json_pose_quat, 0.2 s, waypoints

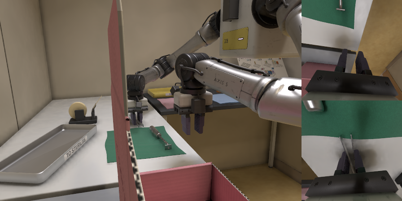R 468 -115 18, 0 0 -100, 96 29 0, 17. L 310 246 102, 0 0 -100, -99 -13 0, 26. Base. Camera 464 819 313, -7 -97 -21, -100 7 -3
{"right": {"position": [0.468, -0.115, 0.018], "rotation": [0.000, -0.594, -0.804, 0.000], "gripper": 0.017}, "left": {"position": [0.310, 0.246, 0.102], "rotation": [0.000, -0.751, 0.660, -0.001], "gripper": 0.026}, "base": [0.000, 0.000, 0.000]}

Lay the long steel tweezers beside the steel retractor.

{"right": {"position": [0.465, -0.100, 0.052], "gripper": 0.000}, "left": {"position": [0.311, 0.246, 0.102]}}
